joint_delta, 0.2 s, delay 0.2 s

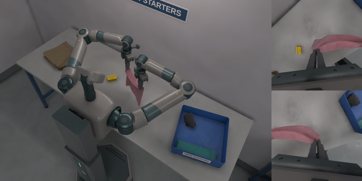R joints 100 30 -78 124 -73 99 -55, 448 -92 328, 0 0 -100, -47 -88 1, 6. L joints 104 30 -88 107 104 -95 50, 551 105 327, 0 0 -100, -47 -88 0, 6. Torso joints 759. Base. Camera -426 -640 1565, 52 35 -78, 58 -81 2

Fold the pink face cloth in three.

R501498501500504500503501 L502501501501504497501501 B500500500
